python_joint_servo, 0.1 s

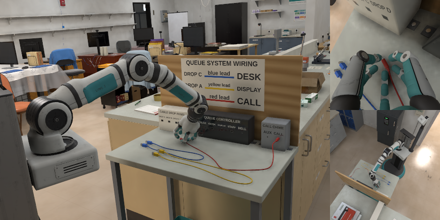R joints -6 66 62 46 55 70, 745 222 885, 3 60 -80, -3 -80 -60, 36, tips 0 -27 147, 26 -8 146, 16 20 146, -16 20 146, -25 -8 147. Torso joints 736. Base. Camera -148 -998 1467, 52 81 -28, 82 -56 -7
arm.servo_j([-0.103, 1.159, 1.081, 0.806, 0.969, 1.214])
arm.gripper.move(0.036)
arm.move_thumb(0.000, -0.027, 0.147)
arm.move_index(0.026, -0.008, 0.146)
arm.move_middle(0.016, 0.020, 0.146)
arm.move_ring(-0.016, 0.020, 0.146)
arm.move_little(-0.025, -0.008, 0.147)
torso.move(0.736)
base.move(0.000, 0.000, 0.000)

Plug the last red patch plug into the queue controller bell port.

arm.servo_j([-0.104, 1.171, 1.077, 0.808, 0.964, 1.210])
arm.gripper.move(0.024)
arm.move_thumb(0.000, -0.019, 0.147)
arm.move_index(0.018, -0.006, 0.146)
arm.move_middle(0.011, 0.014, 0.146)
arm.move_ring(-0.011, 0.014, 0.146)
arm.move_little(-0.017, -0.005, 0.147)
